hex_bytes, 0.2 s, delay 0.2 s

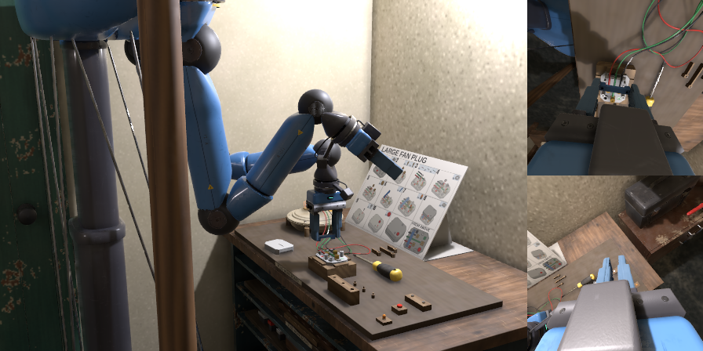R 279 291 1271, 77 64 -1, -1 0 -100, 14. L 157 522 1533, -1 100 1, 94 0 35, 53. Base. Camera 638, 0 23 97, 100 2 0

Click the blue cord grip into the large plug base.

800800800800800800D9A8058018198008008008A4800800800
